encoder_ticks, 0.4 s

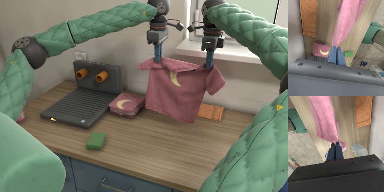R joints 134 29 -119 75 -53 96 -52, 860 -199 361, 0 0 -100, 100 0 0, 3. L joints 121 18 -97 69 -64 103 -38, 860 11 362, 0 0 -100, -100 0 0, 4. Torso joints 511. Camera -114 -372 744, 80 37 -47, 41 -91 -2
3571,2378,692,2900,1440,3135,1456,3,3425,2252,948,2831,1321,3219,1616,4,511

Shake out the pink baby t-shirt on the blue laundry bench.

3571,2378,692,2900,1440,3135,1457,6,3427,2253,948,2833,1321,3219,1618,1,511
